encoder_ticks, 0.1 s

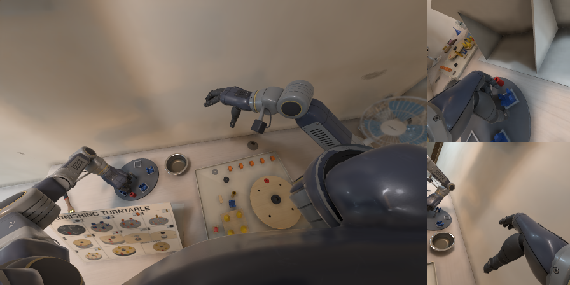R joints 79 63 -75 129 73 -56 3, 432 -149 421, 32 27 -91, 70 58 42, 96, tips 15 -12 123, 21 106 124, 4 106 125, -13 107 122, -28 104 102. L joints 40 60 -103 25 106 -90 -150, 429 354 45, -2 2 -100, 70 71 0, 38, tips 15 -11 124, 15 -84 126, 7 -44 74, -10 -40 66, -21 -40 59. Torso joints 689. Base. Head -17 57. Camera 101 -21 787, 52 -16 -84, -30 -95 0
2946,2762,1198,3511,2883,1409,2077,96,15,-12,123,21,106,124,4,106,125,-13,107,122,-28,104,102,2499,2730,876,2331,3258,1023,340,38,15,-11,124,15,-84,126,7,-44,74,-10,-40,66,-21,-40,59,689,0,0,2048,1849,2697

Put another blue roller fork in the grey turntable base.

2946,2763,1198,3511,2883,1409,2078,96,15,-12,123,21,106,124,4,106,125,-13,107,122,-28,104,102,2553,2768,867,2434,3257,1009,394,38,15,-11,124,15,-83,126,7,-44,74,-10,-40,66,-21,-39,60,689,0,0,2048,1850,2697
